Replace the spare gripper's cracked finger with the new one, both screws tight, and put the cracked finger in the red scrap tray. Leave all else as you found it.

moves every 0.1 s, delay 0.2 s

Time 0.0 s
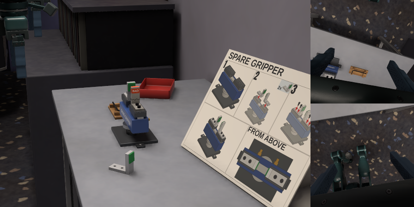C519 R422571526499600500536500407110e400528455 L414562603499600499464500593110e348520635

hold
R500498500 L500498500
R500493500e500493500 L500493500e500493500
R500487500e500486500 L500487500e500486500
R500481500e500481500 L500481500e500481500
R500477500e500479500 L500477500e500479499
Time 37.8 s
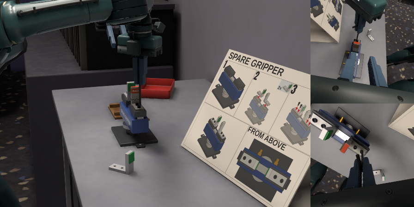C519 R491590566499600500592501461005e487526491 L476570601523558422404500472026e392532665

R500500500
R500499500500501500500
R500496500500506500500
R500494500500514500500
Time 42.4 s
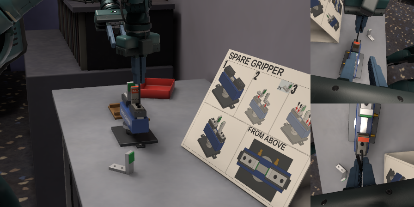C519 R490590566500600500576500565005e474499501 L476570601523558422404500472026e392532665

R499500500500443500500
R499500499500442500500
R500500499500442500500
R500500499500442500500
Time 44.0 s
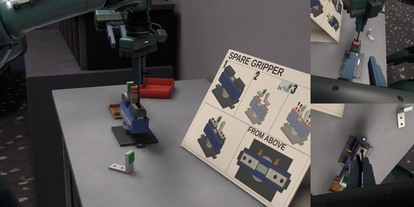C519 R490590565500600500447500415005e485519491 L476570601523558422404500472026e392532665

R500501501499442500500e501505501
R500500502500441500500
R500500502500441500500
R500500501499446500500
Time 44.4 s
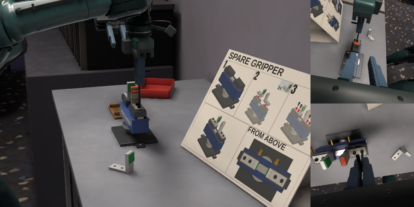C519 R491590565500600500542500409005e486523491 L476570601523558422404500472026e392532665

R500500501500466499500
hold
R499500500500499500500
hold
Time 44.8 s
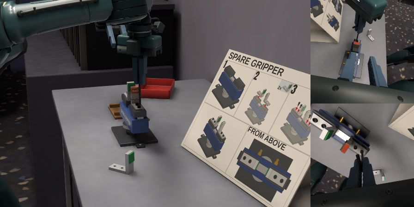C519 R491590566500600500591500459005e487526491 L476570601523558422404500472026e392532665

R500499500
R500496500500506500500
R500494499500514500500
R501495499500532500500e498491500
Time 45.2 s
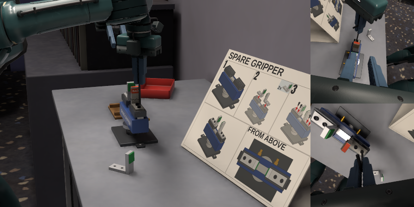C519 R490590566500600500593500462005e487526491 L476570601523558422404500472026e392532665

R501497499500550500500
R501499499501557500500
R500500498501557500500
R500499498501558500500e498491499
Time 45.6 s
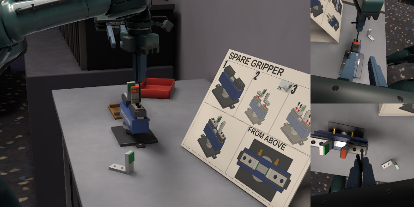C519 R491588566500600500556500417005e486523491 L476570601523558422404500472026e392532665

R500499498500558500500
R499500499500558500500
R499500499501559500500e497490501
R499499499501558500500
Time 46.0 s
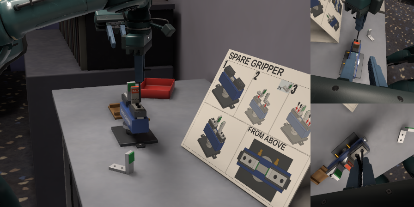C519 R491588565500600500482500402005e485519491 L476570601523558422404500472026e392532665

R498499499501558500500
R498500500500559500500e496489503
R498499500500558500500
R499499501501558500500
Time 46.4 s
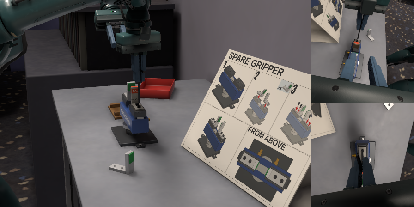C519 R490588564500600500407500463005e484515491 L476570601523558422404500472026e392532665

R499500501501558500500e494487504
R499500501500558500500
R499499501500558500500
R499499502501559500500
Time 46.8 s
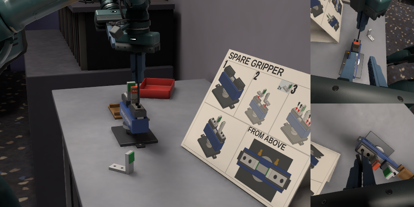C519 R490588565500600500413500549005e482510493 L476570601523558422404500472026e392532665

R499500502501558500500e491486508
R500500502500557500500
R501499502500559500500
R501499501501559500500
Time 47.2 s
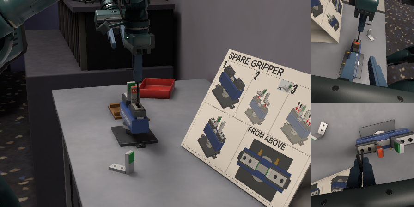C519 R489588565500600500483500599005e478504496 L476571601523558422404500472026e392532665

R501499501501556501500
R501499501500551501500
R501500501500542500500e489489511
R500502500500524500500
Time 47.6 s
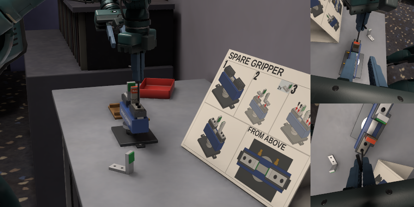C519 R490587566500600500565500576005e474499500 L476570601523558422404500472026e392532665

R500503500500508500500
R500503500 L500500500
hold
hold
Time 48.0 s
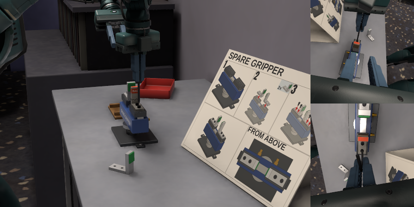C519 R490588566500600500585500553005e471496503 L476570601523558422404500472026e392532665

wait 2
R499501500
R499503500
R500505500
hold
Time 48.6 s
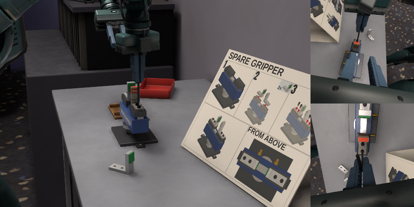C519 R490589566500600500585500553005e471496503 L476570601523558422404500472026e392532665

hold
hold
R499500500500476500500
R499501499500451500500
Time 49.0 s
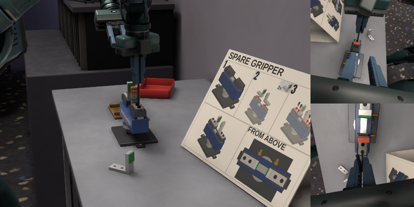C519 R490590566500600500585500553005e472497503 L476570601523558422404500472026e392532665

R499501499500443500500
R499500499500442500500
R500500498499443499500
R500500498499443499500
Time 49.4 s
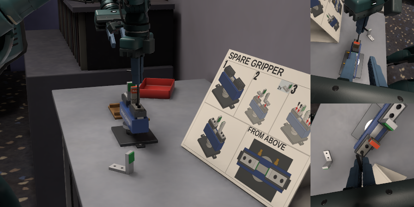C519 R489590566500600500541500591005e476501500 L476570601523558422404500472026e392532665

R500500499500442500500
R500500498500442500500
R500501498500442500500e506510494
R501500499499442500500
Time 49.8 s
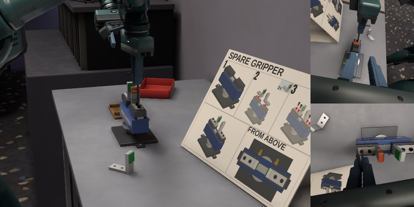C519 R489590565500600500445500584005e480507496 L476570601523558422404500472026e392532665

R502500500499442500500
R502500499500442500500
R502500499500442500500
R501500500499442500500
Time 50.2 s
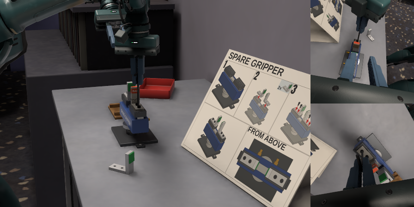C519 R489590565500600500402500521005e483512493 L475570601523558422404500472026e392532665

R501501501499443500500e503509499
R501500501500442500500
R501500501500441500500
R501500501499441500500
